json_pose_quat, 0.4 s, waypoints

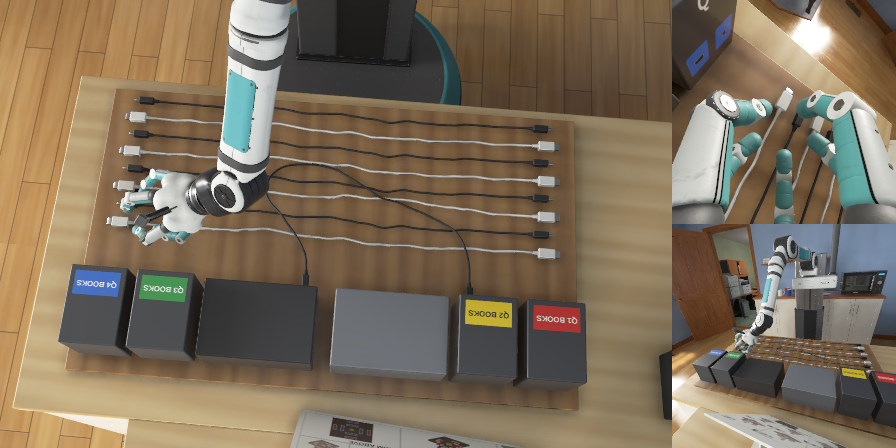R 641 -326 81, 0 -72 -69, -95 22 -22, 50, tips 0 -33 147, 32 -10 146, 20 27 146, -19 27 147, -32 -10 146. Base. Camera 1075 31 1412, -31 -2 -95, -7 100 0
{"arm": {"position": [0.641, -0.326, 0.081], "rotation": [0.230, 0.540, -0.745, 0.317], "gripper": 0.050, "thumb": [0.000, -0.033, 0.147], "index": [0.032, -0.010, 0.146], "middle": [0.020, 0.027, 0.146], "ring": [-0.019, 0.027, 0.147], "little": [-0.032, -0.010, 0.146]}, "base": [0.000, 0.000, 0.000]}

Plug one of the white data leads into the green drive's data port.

{"arm": {"position": [0.640, -0.379, 0.062], "rotation": [0.228, 0.540, -0.745, 0.317], "gripper": 0.051, "index": [0.033, -0.010, 0.147], "little": [-0.032, -0.010, 0.147]}}
